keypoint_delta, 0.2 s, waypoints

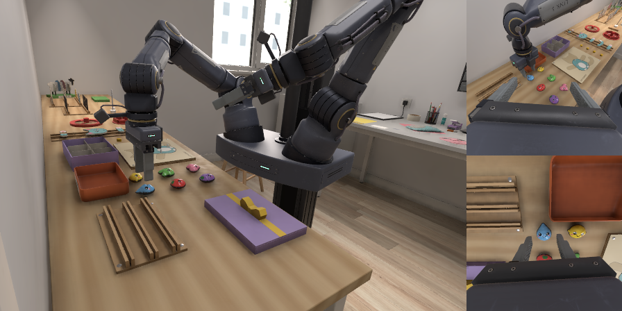R -205 273 636, 0 100 0, -61 0 79, 50. L -12 93 675, -83 53 18, 25 6 97, 110. Base. Camera 1115, 2 32 95, 100 -7 0

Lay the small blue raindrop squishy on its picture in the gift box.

R499526500 L500500500500500499500500499 B500500500
